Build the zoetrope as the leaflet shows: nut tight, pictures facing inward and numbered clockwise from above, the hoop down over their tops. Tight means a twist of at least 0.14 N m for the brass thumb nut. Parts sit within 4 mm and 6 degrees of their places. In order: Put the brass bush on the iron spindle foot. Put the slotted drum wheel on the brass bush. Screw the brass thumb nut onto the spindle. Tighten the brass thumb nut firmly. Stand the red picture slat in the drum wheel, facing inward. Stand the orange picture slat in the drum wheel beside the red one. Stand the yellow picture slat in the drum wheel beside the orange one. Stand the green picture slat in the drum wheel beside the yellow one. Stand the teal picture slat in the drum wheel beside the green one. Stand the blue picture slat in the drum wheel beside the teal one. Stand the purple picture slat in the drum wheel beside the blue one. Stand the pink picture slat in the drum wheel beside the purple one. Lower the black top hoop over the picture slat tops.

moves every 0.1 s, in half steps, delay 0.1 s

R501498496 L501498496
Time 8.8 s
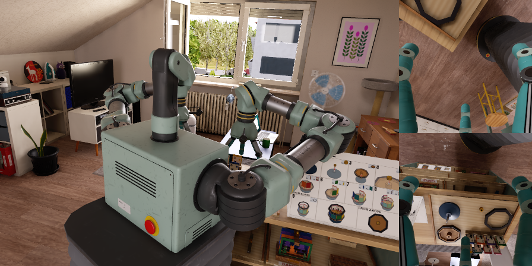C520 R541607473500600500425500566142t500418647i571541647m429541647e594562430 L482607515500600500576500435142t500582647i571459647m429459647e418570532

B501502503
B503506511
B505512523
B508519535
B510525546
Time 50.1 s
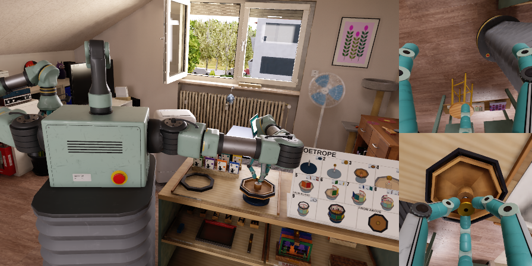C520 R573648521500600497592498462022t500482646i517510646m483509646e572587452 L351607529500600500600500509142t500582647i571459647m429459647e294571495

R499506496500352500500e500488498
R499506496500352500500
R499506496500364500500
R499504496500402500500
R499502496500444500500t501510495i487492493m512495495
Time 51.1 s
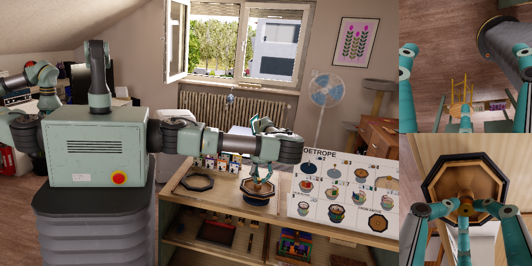C520 R572650521503600499576498565022t500482646i514513646m481507646e573584451 L351607529500600500600500509142t500582647i571459647m429459647e294571495

hold
Ri493485494m515501495
hold
R500498498500502500500m515502495
R500498498500534500500
R501500496500578500500i493484494m515503495
R500500498500618500500e500510510
R500500498500638500500
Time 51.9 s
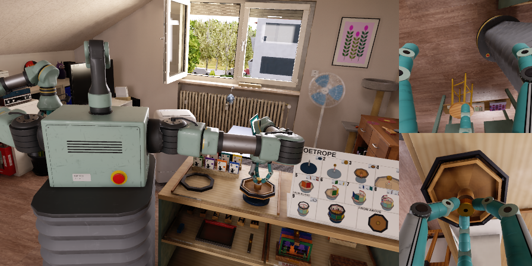C520 R573650521503600498588498547022t500482646i517510646m484510646e573584452 L351607529500600500600500509142t500582647i571459647m429459647e294571495

R500500500500646500500i489489493m511497495e499520506
R500500500500650500500i487493493m509494496
R500500502500650500500
R502500500500652498500i485495493m507493496e499516504
R502500500500652498500
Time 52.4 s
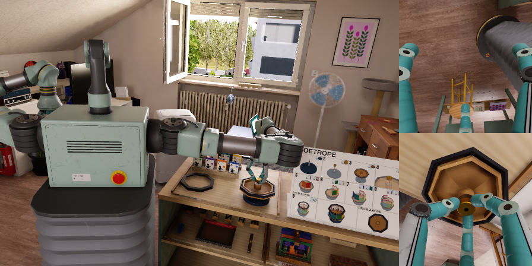C520 R572650521500600497589499453022t500482646i519507646m486512646e573587453 L351607529500600500600500509142t500582647i571459647m429459647e294571495

R502500498500652500500e498524500
R502500498500652500500i486493493m509493495
R503498496500652500500e497526493
R503500496500650500500
R503500496500650500500t501510495i485493493m509492495e497528495
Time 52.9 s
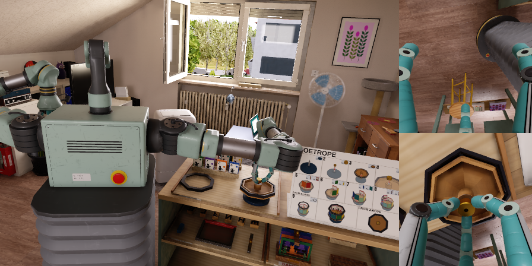C520 R573650521497600498508498400022t500482646i518508645m485511646e572591452 L351607529500600500600500509142t500582647i571459647m429459647e294571495

R503500496500650500500t501510495i485494493
R501500496500652500500e495532495
R501500496500652500500
R499498496500652500500e493538495
R499500496500650500500t501510496
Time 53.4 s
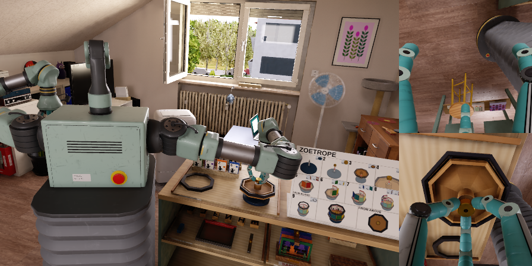C520 R573650521497600502414498449022t500482645i517510645m483510646e571597450 L351607529500600500600500509142t500582647i571459647m429459647e294571495

R499498496500650500500
R499498496500650500500e496518497
R499500496500650500500e498508498
R499500496500652500500e502494502
R499500496500652500500
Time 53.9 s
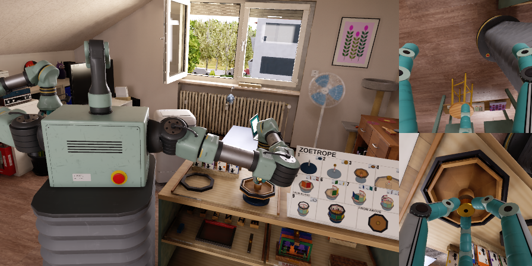C520 R573650521500600503411498545022t500482646i516510645m483510646e570601449 L351607529500600500600500509142t500582647i571459647m429459647e294571495

R496498497500652500500e501496504
R498498498500650500500t501509496i488493494m510492495e503490507
R498498498500650500500
R498500498500648500500
R498500498500614500500
